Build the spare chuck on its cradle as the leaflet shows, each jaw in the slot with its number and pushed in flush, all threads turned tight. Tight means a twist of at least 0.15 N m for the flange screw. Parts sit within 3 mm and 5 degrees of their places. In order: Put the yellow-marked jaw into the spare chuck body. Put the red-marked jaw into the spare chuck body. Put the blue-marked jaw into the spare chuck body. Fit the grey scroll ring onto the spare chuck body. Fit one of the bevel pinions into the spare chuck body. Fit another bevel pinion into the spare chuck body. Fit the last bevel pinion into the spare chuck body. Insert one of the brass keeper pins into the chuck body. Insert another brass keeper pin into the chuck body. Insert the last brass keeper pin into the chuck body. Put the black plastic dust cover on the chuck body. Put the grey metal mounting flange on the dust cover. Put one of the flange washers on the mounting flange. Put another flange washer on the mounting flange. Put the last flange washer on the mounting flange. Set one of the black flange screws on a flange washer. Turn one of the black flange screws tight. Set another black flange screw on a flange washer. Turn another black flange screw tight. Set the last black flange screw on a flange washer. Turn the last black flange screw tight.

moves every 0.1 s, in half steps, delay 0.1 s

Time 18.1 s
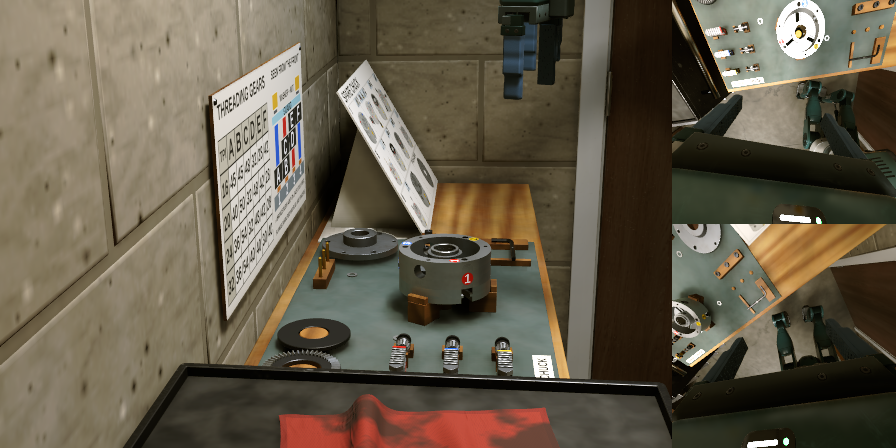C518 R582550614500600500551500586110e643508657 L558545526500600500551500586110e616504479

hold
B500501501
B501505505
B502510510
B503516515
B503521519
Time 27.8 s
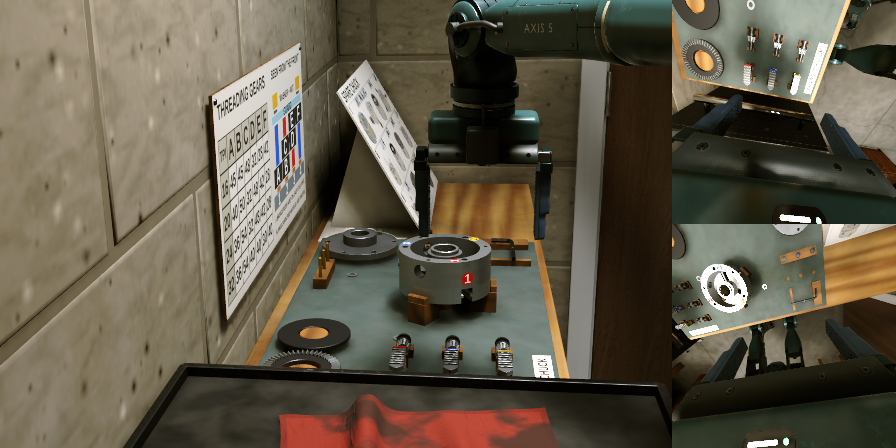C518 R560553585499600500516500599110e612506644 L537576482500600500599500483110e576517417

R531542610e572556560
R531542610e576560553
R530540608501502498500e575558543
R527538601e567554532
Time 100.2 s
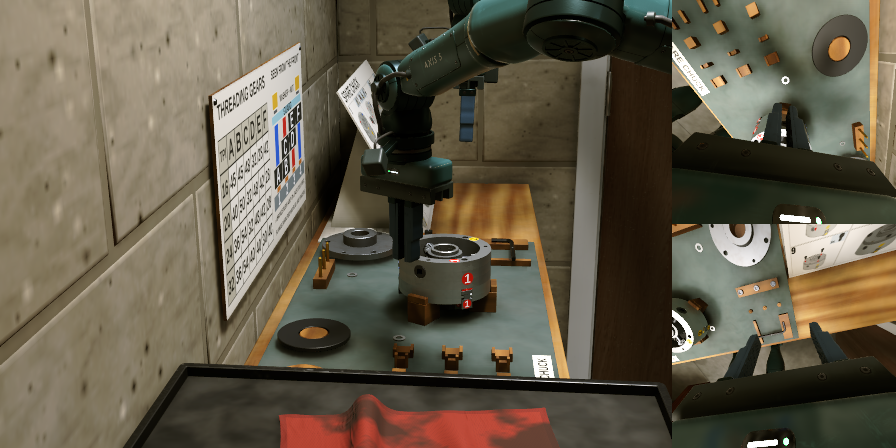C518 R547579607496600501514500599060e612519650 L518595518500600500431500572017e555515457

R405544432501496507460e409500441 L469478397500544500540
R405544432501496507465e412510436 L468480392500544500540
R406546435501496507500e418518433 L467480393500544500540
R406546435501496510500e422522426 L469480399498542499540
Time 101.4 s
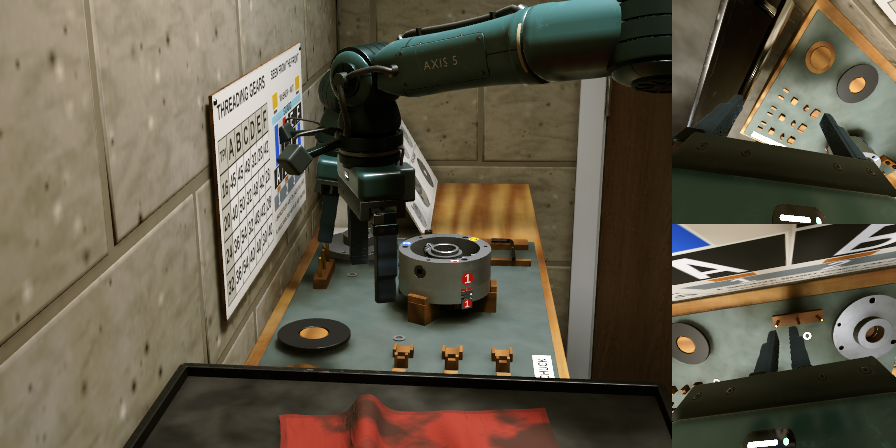C518 R493606567483599501506500600016e570539597 L507587478500600500480500598108e564518431

hold
R499500502
hold
hold
R498506499
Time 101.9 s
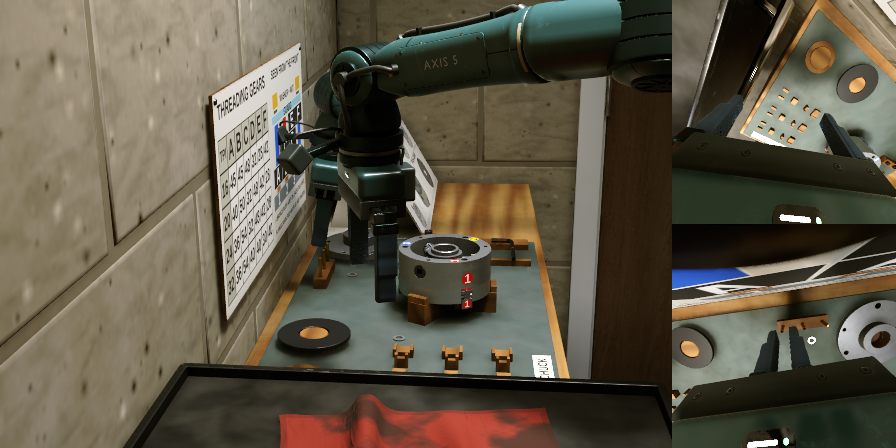C518 R492606567483598501506500600016e570539596 L507587478500600500480500598108e564518431

R498514499
R497526496
R496530495
R497524496
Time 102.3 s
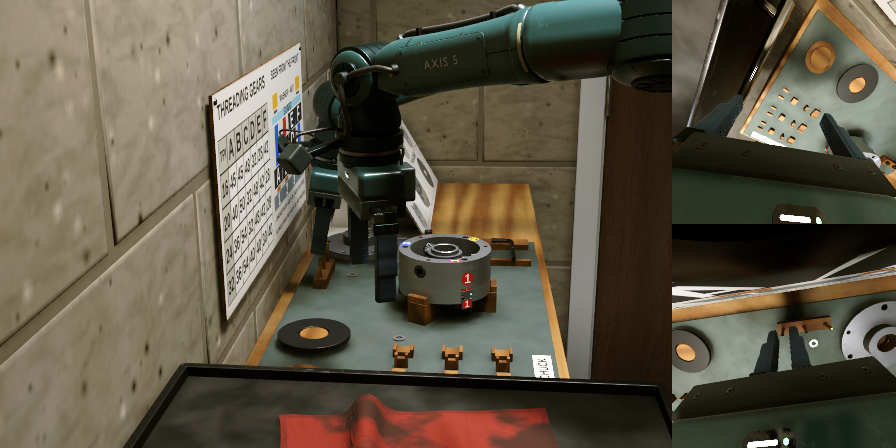C518 R491611566483598501506500600016e570542594 L507587478500600500480500598108e564518431

R499516497
hold
hold
R500500500500500500484
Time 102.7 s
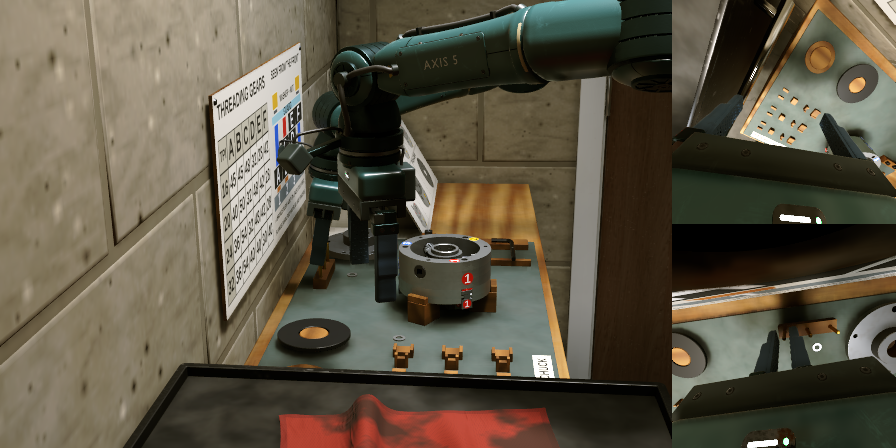C518 R491613566483598501506500600015e570544593 L507587478500600500480500598108e564518431

hold
hold
hold
hold
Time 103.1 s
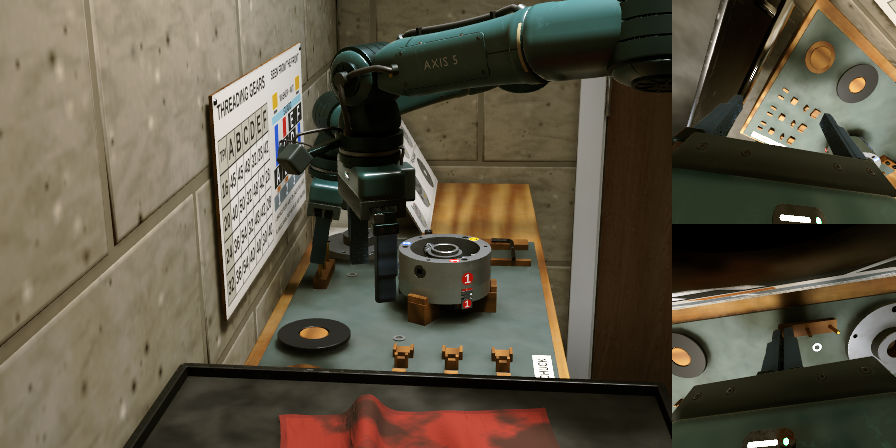C518 R491613566483598501506500600004e570544593 L507587478500600500480500598108e564518431

hold
R500482500
R500460500e500470509
R500434500e504454509
R501418498 Le500492504
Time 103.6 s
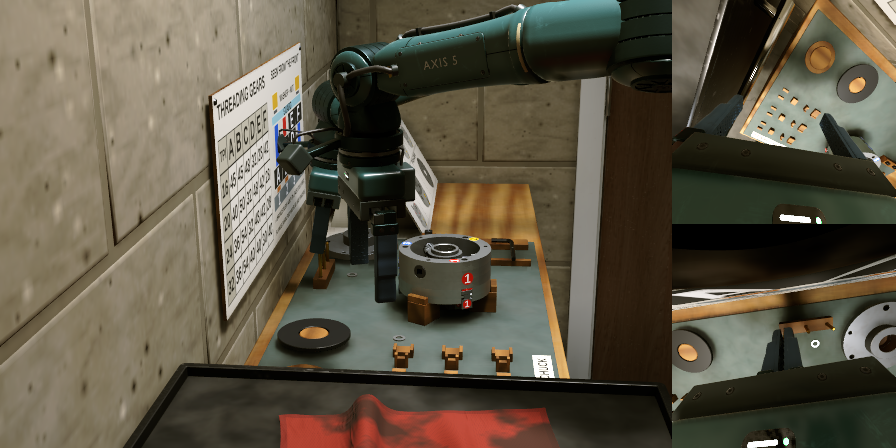C518 R491605566482598501506500600004e570538594 L507587478500600500480500598108e564518431

R509418491
R519428481
R538448464
R555468445
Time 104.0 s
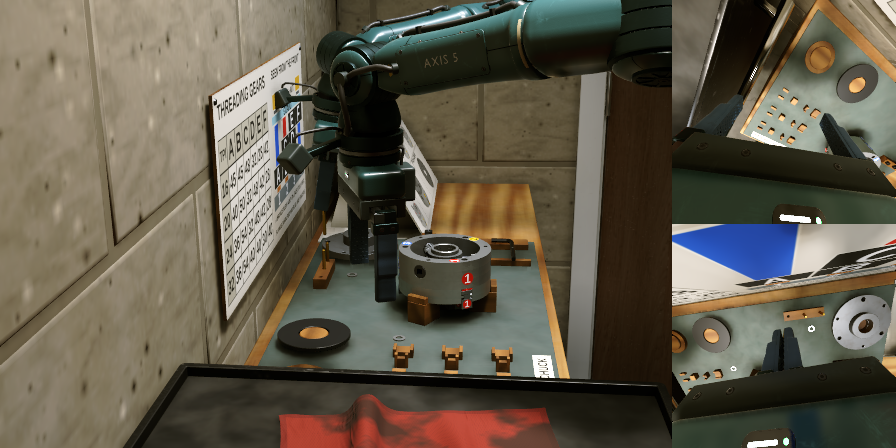C518 R496589562482598501506500600004e571528598 L507587478500600500480500598108e564517431

R572484430
R582496420e510468510
R586500417e508468498
R586502417e505472487
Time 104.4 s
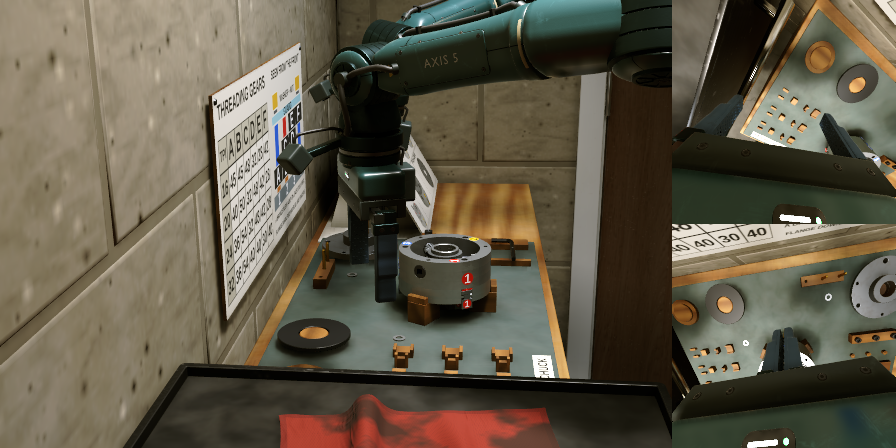C518 R513587545482598502506499600004e573521600 L507587478500600500480500598108e564517431

R582504420e502480480
R572506430e500484475
R543504459
R515502485
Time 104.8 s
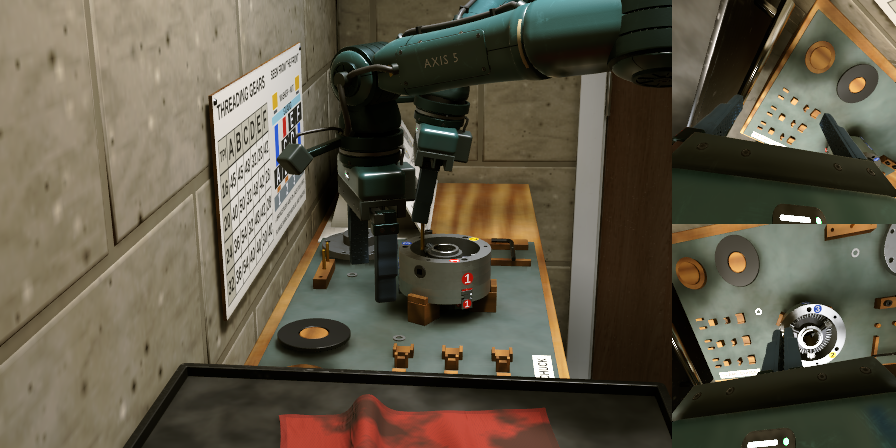C518 R528588532482598502506499600004e573517595 L507587478500600500480500598108e564517431

L499500502
hold
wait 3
R500502500
R498506499
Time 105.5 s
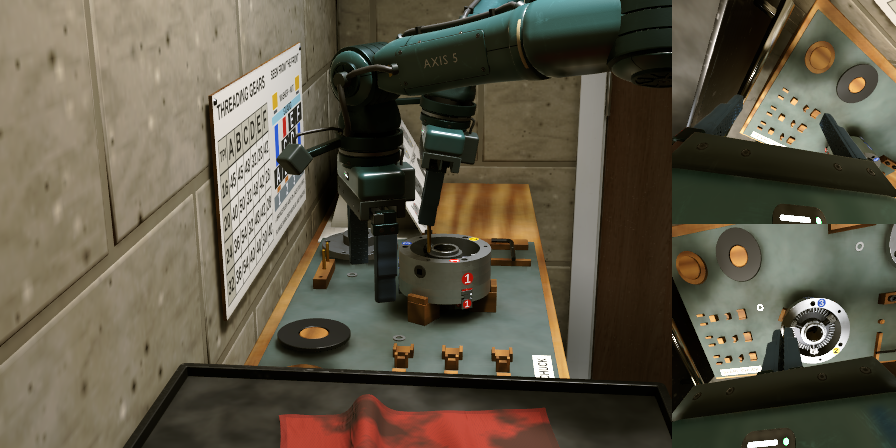C518 R528588531483599501506500600004e573517595 L507587478500600500480500598108e564517431

R498508499
R498510499
R498512499
R498512499
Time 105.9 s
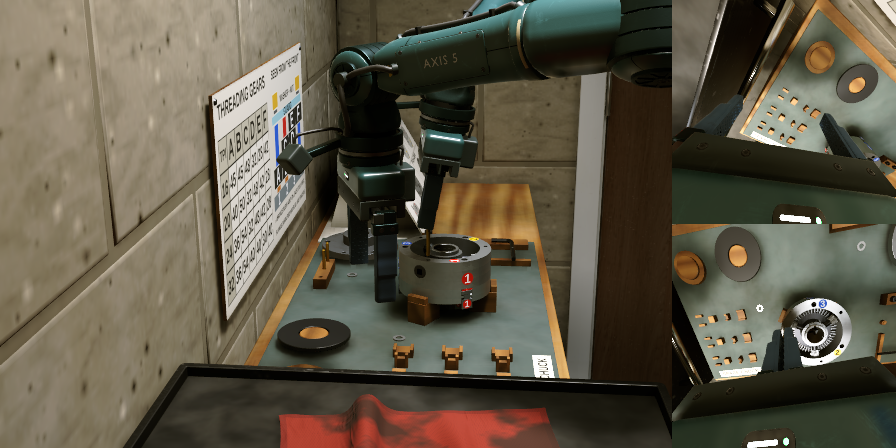C518 R528590531483599501506500600004e573518595 L507587478500600500480500598108e564517431

R500508500
R500506500
hold
hold
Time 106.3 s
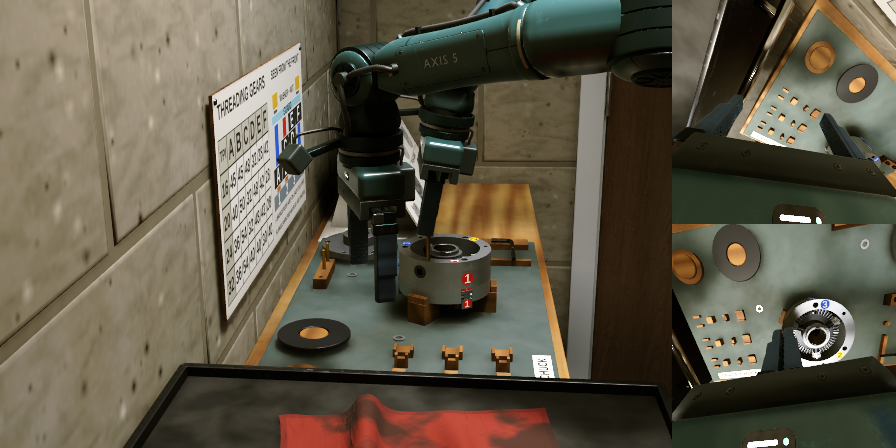C518 R528592531483599501506500600004e573519595 L507587478500600500480500598108e564517431

hold
R500508500
R500518500
R500528500
R500534500
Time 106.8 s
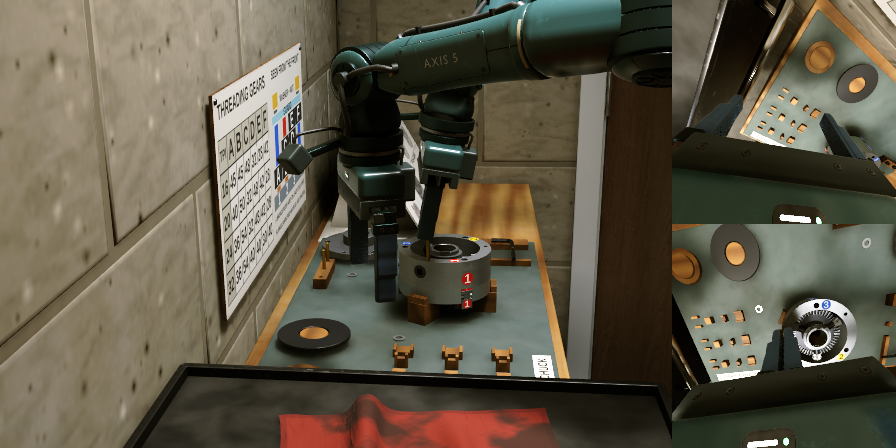C518 R528594531483599501506500600004e572521595 L507587478500600500480500598108e564517431

R500528500
R500518500
hold
R500502500499500502510
